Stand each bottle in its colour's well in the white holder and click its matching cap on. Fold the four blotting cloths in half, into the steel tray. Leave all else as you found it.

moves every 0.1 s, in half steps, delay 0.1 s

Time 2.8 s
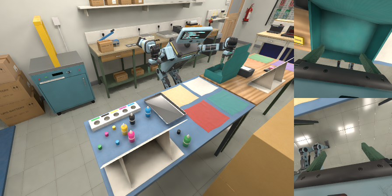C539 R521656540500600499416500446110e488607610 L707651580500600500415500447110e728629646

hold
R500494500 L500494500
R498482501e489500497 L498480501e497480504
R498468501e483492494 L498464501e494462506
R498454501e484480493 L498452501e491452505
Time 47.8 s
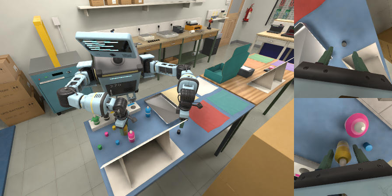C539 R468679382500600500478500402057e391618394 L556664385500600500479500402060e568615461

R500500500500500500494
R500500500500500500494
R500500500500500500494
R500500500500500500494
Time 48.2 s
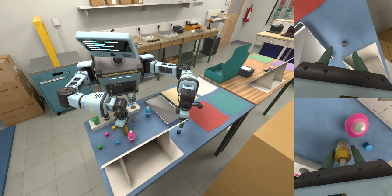C539 R468679382500600500478500402045e391618394 L556664385500600500479500402060e568615461

R500500500500500500494
R500500500500500500494
R500500500500500500494
hold
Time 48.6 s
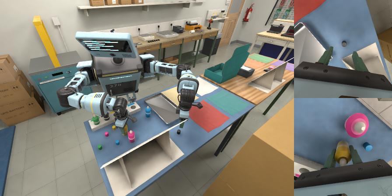C539 R468679382500600500478500402039e391618394 L556664385500600500479500402060e568615461

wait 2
R500480500
R498460501
R497446504
R494446515
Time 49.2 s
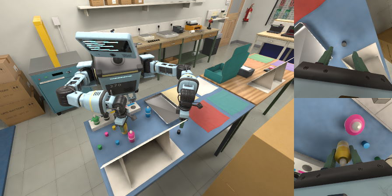C539 R467673383500600500478500402039e390616394 L556664385500600500479500402060e568615461

R490452535e487468505
R485464556e482470505
R479476566e477480504
R477486570e479486503
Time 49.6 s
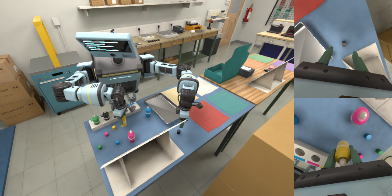C539 R465664391500600499478499402039e387609395 L556664385500600500479500402060e568615461

R474494569e479488503
R473500567e479490503
R473504567
R474504565
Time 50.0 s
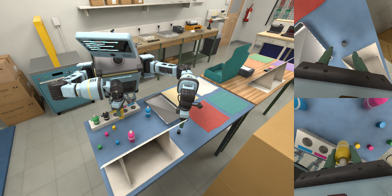C539 R459663406500600499478499402039e382607396 L556664385500600500479500402060e568615461

R478506551
R483506535
R491502516
R498500505
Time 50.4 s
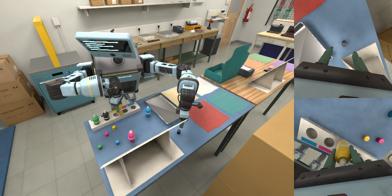C539 R455664416500600500478500402039e380607396 L556664385500600500479500402060e568615461

hold
hold
R488502502
R474504507
R466512509
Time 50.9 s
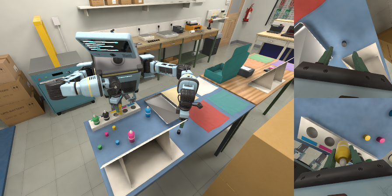C539 R454665417500600500478500402039e379607396 L556664385500600500479500402060e568615461

R466518509
R474520507
R484518504e488500502
Re496498502
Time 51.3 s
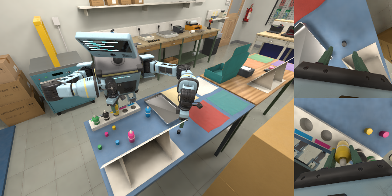C539 R447668419500600500478500402039e373609396 L556664385500600500479500402060e568615461

R498502501
hold
hold
R501502502
R501506502
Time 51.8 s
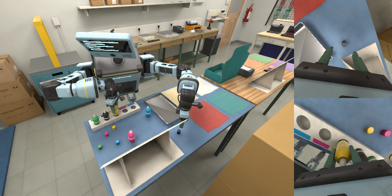C539 R446669419500600500478500402039e372609396 L556664385500600500479500402060e568615461

R500510500
R500510500
R500510500
R500510500
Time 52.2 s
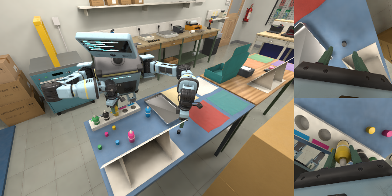C539 R446671419500600500478500402039e372610396 L556664385500600500479500402060e568615461

R500512500
R500512500
R500510500
R500510500
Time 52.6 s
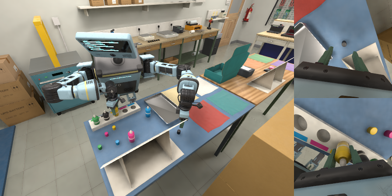C539 R446674419500600500478500402039e372611395 L556664385500600500479500402060e568615461

R500510500
R500510500
R500510500
R500510500
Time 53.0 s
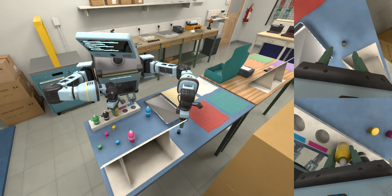C539 R446676419500600500478500402039e373613395 L556664385500600500479500402060e568615461

R500510500
R500500500
hold
hold
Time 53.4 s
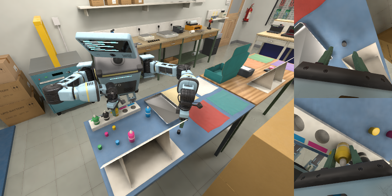C539 R446677419500600500478500402039e373613395 L556664385500600500479500402060e568615461

hold
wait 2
R500500500500500500527
hold
hold
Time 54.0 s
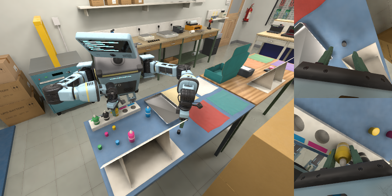C539 R446677419500600500478500402048e373613395 L556664385500600500479500402060e568615461

hold
hold
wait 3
R500476500
R500450500
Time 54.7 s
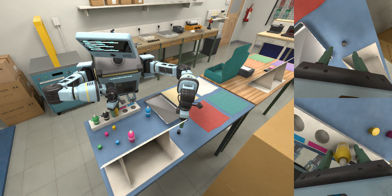C539 R446676419500600500478500402066e373613395 L556664385500600500479500402060e568615461

R500430500
R503426496
R515432478
R530446458e519472505
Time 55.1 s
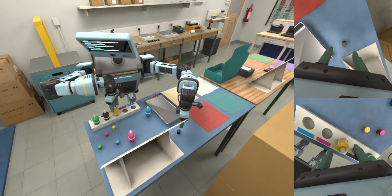C539 R447661418500600500478500402066e372607397 L556664385500600500479500402060e568615461

R542466440e532486500
R548484430e539498497
R551496426e541504496
R550500425e544506496
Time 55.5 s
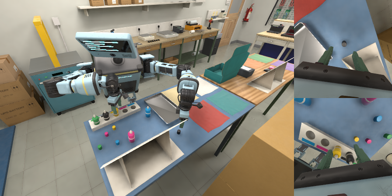C539 R456655405500600500478500402066e378604397 L556664385500600500479500402060e568615461

R550500425e551508497
R552500425e556508499
R551502426e557510500
R549504427e561510503
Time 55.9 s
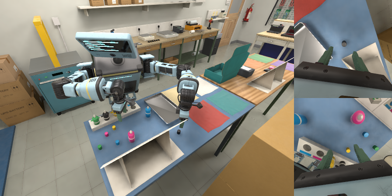C539 R467655389499600500478500402066e389605396 L556664385500600500479500402060e568615461

R549512427e565512505
R548522430
R541542441
R530562456
